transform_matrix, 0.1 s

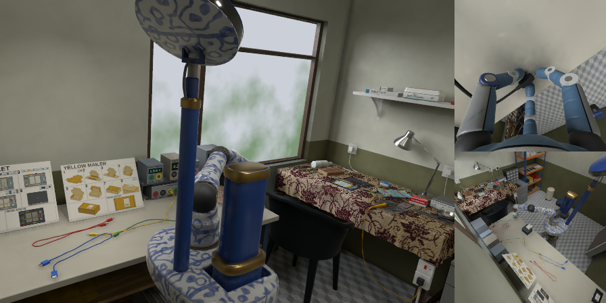R 332 -550 15, -2 -6 -100, -96 -28 4, 24, tips 0 -20 146, 17 10 146, -17 10 146. Base. Camera -876 666 818, 75 -61 -26, -61 -79 9
matrix: 0.284 -0.959 -0.021 0.332 -0.957 -0.283 -0.060 -0.550 0.051 0.037 -0.998 0.015; gripper: 0.024; thumb: 0.000 -0.020 0.146; index: 0.017 0.010 0.146; middle: -0.017 0.010 0.146
base: 0.000 0.000 0.000

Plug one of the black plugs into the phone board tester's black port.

matrix: 0.284 -0.958 -0.022 0.332 -0.957 -0.283 -0.060 -0.550 0.051 0.038 -0.998 0.013; gripper: 0.016; thumb: 0.000 -0.018 0.147; index: 0.014 0.008 0.146; middle: -0.015 0.009 0.146
